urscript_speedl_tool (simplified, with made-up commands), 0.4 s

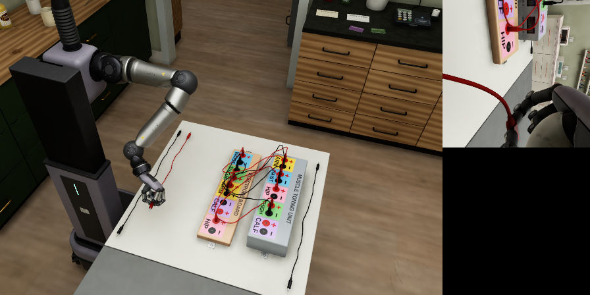R -232 1067 811, -19 77 -61, 95 0 -30, 1, tips 14 29 89, 18 48 92, 6 38 52, -8 36 47. Base. Camera 1185, 0 69 72, 100 -1 0

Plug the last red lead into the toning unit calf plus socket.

speedl(in_tool([0.003, 0.001, -0.004, 0.00, -0.01, 0.00]), a=5)
rq_move(254)
set_thumb([0.001, 0.000, 0.003])
set_index([0.000, 0.000, 0.000])
set_middle([0.000, 0.000, 0.000])
set_ring([0.000, 0.000, 0.000])
set_base([-0.118, -0.030, 0.006])
